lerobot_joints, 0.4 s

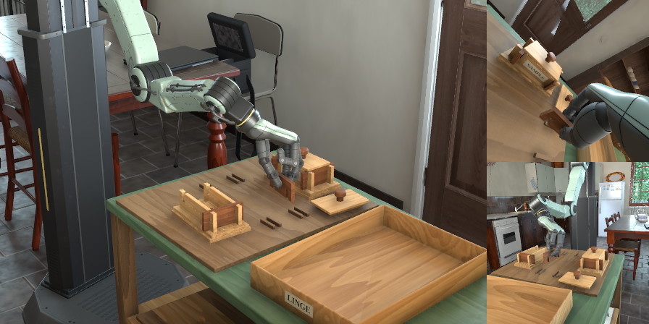R joints 17 30 76 35 -80 -82, 744 -75 107, 31 -12 -94, 48 88 5, 4, tips 19 43 149, 31 65 151, 9 66 150, -14 50 69. Torso joints 668. Base. Camera 1750 -1532 913, -56 73 -39, 79 61 0
{"j1.pos": 16.7, "j2.pos": 29.8, "j3.pos": 75.7, "j4.pos": 35.3, "j5.pos": -79.6, "j6.pos": -82.2, "grip.pos": 3, "thumb_x.pos": 18.6, "thumb_y.pos": 42.6, "thumb_z.pos": 148.7, "index_x.pos": 31.1, "index_y.pos": 64.8, "index_z.pos": 150.9, "middle_x.pos": 8.8, "middle_y.pos": 66.5, "middle_z.pos": 150.1, "ring_x.pos": -13.6, "ring_y.pos": 49.8, "ring_z.pos": 69.4, "t1.pos": 667.9, "forward.pos": 0.0, "left.pos": 0.0, "turn_left.pos": 0.0}

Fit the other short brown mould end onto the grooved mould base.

{"j1.pos": 17.4, "j2.pos": 19.1, "j3.pos": 96.3, "j4.pos": 22.1, "j5.pos": -77.4, "j6.pos": -57.8, "grip.pos": 0, "thumb_x.pos": 23.4, "thumb_y.pos": 68.5, "thumb_z.pos": 139.5, "index_x.pos": 27.5, "index_y.pos": 49.6, "index_z.pos": 144.9, "middle_x.pos": 7.3, "middle_y.pos": 54.3, "middle_z.pos": 144.0, "ring_x.pos": -13.6, "ring_y.pos": 50.8, "ring_z.pos": 67.4, "t1.pos": 667.9, "forward.pos": 0.0, "left.pos": 0.0, "turn_left.pos": 0.0}
